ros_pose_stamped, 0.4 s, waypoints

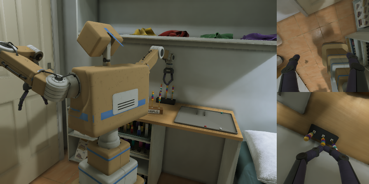R 93 -801 182, 0 -1 -100, 74 67 -1, 0, tips 0 -6 146, 0 7 146. L 409 217 136, 0 0 -100, 0 -100 0, 126, tips 0 75 146, 0 -74 147. Base. Camera -703 688 521, 58 -77 -25, -79 -61 5
right_pose: {position: {x: 0.0926, y: -0.8008, z: 0.1820}, orientation: {x: 0.407, y: 0.914, z: -0.004, w: 0.002}}
right_gripper: {position: 0.0000}
right_thumb: {thumb_x: 0.0000, thumb_y: -0.0057, thumb_z: 0.1456}
right_index: {index_x: 0.0000, index_y: 0.0073, index_z: 0.1463}
left_pose: {position: {x: 0.4088, y: 0.2174, z: 0.1363}, orientation: {x: 1.000, y: 0.000, z: -0.001, w: 0.000}}
left_gripper: {position: 0.1261}
left_thumb: {thumb_x: 0.0000, thumb_y: 0.0746, thumb_z: 0.1460}
left_index: {index_x: 0.0000, index_y: -0.0740, index_z: 0.1466}
base: {forward: 0.0000, left: 0.0000, turn_left: 0.000}

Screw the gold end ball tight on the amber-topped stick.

right_pose: {position: {x: 0.0930, y: -0.7980, z: 0.1700}, orientation: {x: 0.566, y: 0.825, z: -0.001, w: 0.000}}
right_thumb: {thumb_x: 0.0000, thumb_y: 0.0004, thumb_z: 0.1432}
right_index: {index_x: 0.0000, index_y: -0.0016, index_z: 0.1428}
